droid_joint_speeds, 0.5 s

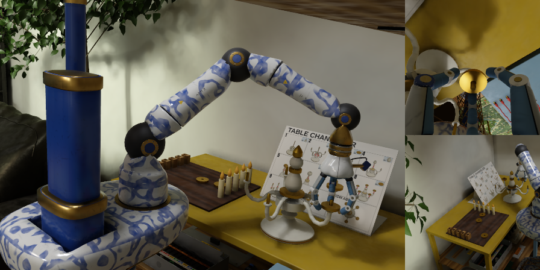R joints 28 43 -39 82 28 65 85, 381 -425 155, -1 -1 -100, -91 -41 1, 57, tips 0 -36 147, 32 19 147, -33 19 147. Torso joints 508. Base. Camera -631 -772 582, 75 62 -25, 65 -76 7

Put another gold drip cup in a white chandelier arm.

[-0.01, -0.04, -0.02, -0.03, -0.03, 0.06, 0.02, 0.55, 0.000, 0.000, 0.000, 0.000, 0.000, 0.000, 0.000, 0.000, 0.000, 0.000, 0.000, 0.000, 0.000]
